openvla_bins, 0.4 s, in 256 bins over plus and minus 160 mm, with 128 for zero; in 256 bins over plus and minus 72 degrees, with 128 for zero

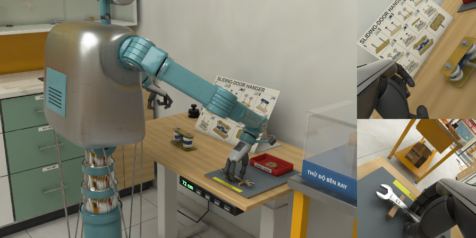R 222 222 1684, 0 95 30, -81 18 -56, 25, tips 15 28 124, 21 67 125, 4 68 125. L -90 -42 2119, 0 95 31, -96 9 -28, 27, tips 16 -18 106, 17 -76 107, 6 -44 74. Base. Camera 749, 0 -95 -31

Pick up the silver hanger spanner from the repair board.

128 122 126 128 128 128 71 128 128 128 128 128 128 128 128 128 128 128 128 128 128 128 72 128 128 128 128 128 128 128 128 128 128 128 128
